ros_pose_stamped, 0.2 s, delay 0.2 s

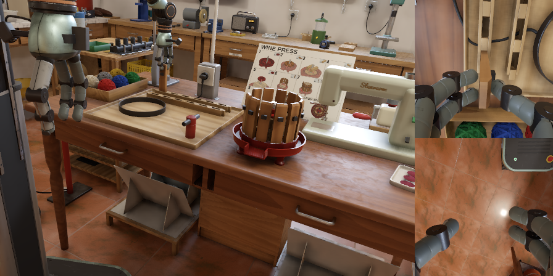R 246 -270 279, 0 -9 -100, -5 99 -9, 54, tips 0 -36 145, 12 35 146, -12 35 146. L 174 739 145, -1 0 -100, -35 -94 0, 12, tips 0 15 146, 12 -15 147, -12 -13 147. Base. Camera 503 -714 470, -7 91 -41, 99 11 8
right_pose: {position: {x: 0.2457, y: -0.2698, z: 0.2787}, orientation: {x: 0.025, y: -0.999, z: 0.046, w: 0.001}}
right_gripper: {position: 0.0544}
right_thumb: {thumb_x: 0.0000, thumb_y: -0.0363, thumb_z: 0.1452}
right_index: {index_x: 0.0115, index_y: 0.0352, index_z: 0.1464}
right_middle: {middle_x: -0.0115, middle_y: 0.0352, middle_z: 0.1464}
left_pose: {position: {x: 0.1740, y: 0.7390, z: 0.1454}, orientation: {x: 0.984, y: -0.179, z: -0.003, w: 0.001}}
left_gripper: {position: 0.0122}
left_thumb: {thumb_x: 0.0000, thumb_y: 0.0155, thumb_z: 0.1456}
left_index: {index_x: 0.0115, index_y: -0.0146, index_z: 0.1467}
left_middle: {middle_x: -0.0115, middle_y: -0.0130, middle_z: 0.1471}
base: {forward: 0.0000, left: 0.0000, turn_left: 0.000}

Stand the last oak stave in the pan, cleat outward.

right_pose: {position: {x: 0.2455, y: -0.2699, z: 0.2787}, orientation: {x: 0.025, y: -0.999, z: 0.046, w: 0.001}}
right_gripper: {position: 0.0550}
right_thumb: {thumb_x: 0.0000, thumb_y: -0.0367, thumb_z: 0.1454}
right_index: {index_x: 0.0115, index_y: 0.0355, index_z: 0.1464}
right_middle: {middle_x: -0.0115, middle_y: 0.0355, middle_z: 0.1464}
left_pose: {position: {x: 0.1740, y: 0.7387, z: 0.1401}, orientation: {x: 0.984, y: -0.180, z: -0.004, w: 0.000}}
left_gripper: {position: 0.0000}
left_thumb: {thumb_x: 0.0000, thumb_y: -0.0008, thumb_z: 0.1390}
left_index: {index_x: 0.0115, index_y: -0.0019, index_z: 0.1419}
left_middle: {middle_x: -0.0115, middle_y: 0.0010, middle_z: 0.1415}
base: {forward: -0.0002, left: 0.0000, turn_left: 0.000}
